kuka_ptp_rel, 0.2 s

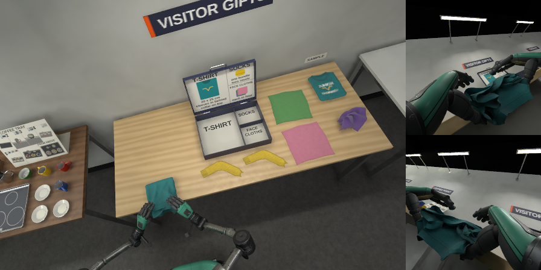R joints 74 53 -104 100 -98 -55 162, 566 -65 819, 72 63 -29, 22 19 96, 90, tips 15 -6 125, 21 100 126, 4 99 125, -12 100 122, -28 97 106. L joints 74 52 -105 100 -99 -55 163, 563 58 817, 71 -65 -29, -21 19 -96, 90, tips 15 6 125, 21 -99 126, 4 -99 125, -13 -99 122, -28 -98 106. Torso joints 159. Base. Camera 184 -420 2270, 48 4 -87, -21 -97 -16

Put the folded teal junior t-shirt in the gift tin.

R: PTP_REL {A1 -0.58, A2 0.74, A3 0.62, A4 1.91, A5 1.39, A6 -0.24, A7 -2.57}
R: GRIP(89.2)
L: PTP_REL {A1 -0.64, A2 0.84, A3 0.60, A4 2.13, A5 1.51, A6 -0.23, A7 -2.47}
L: GRIP(89.6)
